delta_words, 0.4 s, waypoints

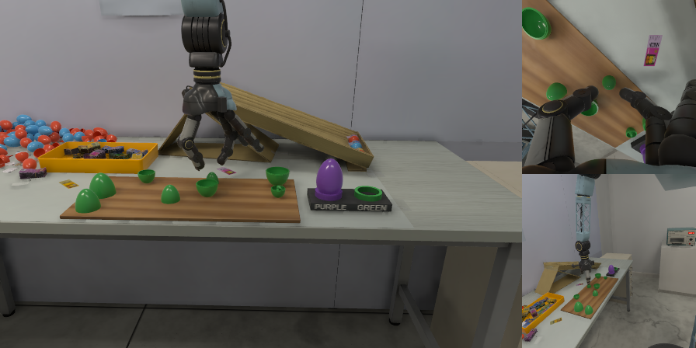R -117 284 852, 0 100 1, 78 0 62, 36, tips 0 -31 176, 30 125 157, 0 29 178, -30 123 158. Camera 355, 0 35 94, 100 -1 0

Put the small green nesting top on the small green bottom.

R down 33 near 1 tipaway 0 close 8t500505500i500500500m500494500r500501499
